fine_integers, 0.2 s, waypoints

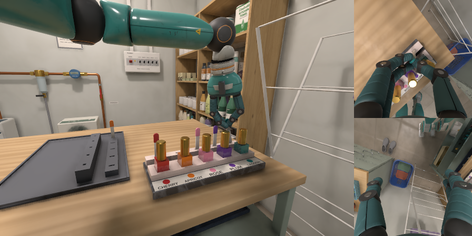R 329 -270 377, 0 0 -100, 0 100 0, 126, tips 0 -75 146, 12 74 147, -12 74 147. L 586 269 115, 27 -3 -96, 34 -93 12, 0, tips 0 5 145, 12 -8 146, -12 -4 145. Base. Head 45 14. Camera 174 66 239, 68 69 -25, 71 -70 0
32923,-27005,37674,21,-31405,6,12610,0,-7490,14558,1151,7370,14671,-1151,7369,14671,58630,26921,11508,29869,5513,4097,0,0,505,14492,1152,-776,14621,-1152,-356,14549,0,0,0,7918,2497

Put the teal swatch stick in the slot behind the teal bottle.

32905,-26899,37757,15,-31429,-62,12610,0,-7487,14559,1152,7360,14675,-1151,7361,14675,58630,26921,11308,30232,5541,3531,0,0,-15,14205,1152,-186,14374,-1151,-90,14373,16,-23,8,7896,2503
